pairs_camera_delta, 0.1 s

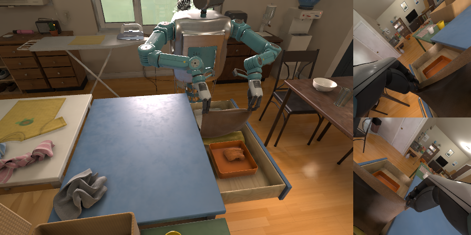R 140 -33 907, 8 85 52, 14 51 -85, 0, tips 14 40 124, 22 51 126, 3 49 124. L 366 -46 926, -6 86 51, -14 -51 85, 0, tips 12 -40 125, 21 -47 124, 4 -49 126. Base. Camera 785, 1 -78 -63

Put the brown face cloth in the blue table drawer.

R: position x=-1 y=+2 z=+0 rotation rx=+0.1 ry=+0.0 rz=+0.0 grip=+1 thumb thumb_x=+7 thumb_y=+37 thumb_z=-21 index index_x=-4 index_y=-27 index_z=-15 middle middle_x=+2 middle_y=-11 middle_z=-7 | L: position x=+0 y=+1 z=-1 rotation rx=+0.0 ry=+0.1 rz=-0.1 thumb thumb_x=+9 thumb_y=-40 thumb_z=-22 index index_x=-4 index_y=+25 index_z=-15 middle middle_x=+2 middle_y=+15 middle_z=-9 | base forward=+0 left=+0 turn_left=+0.0
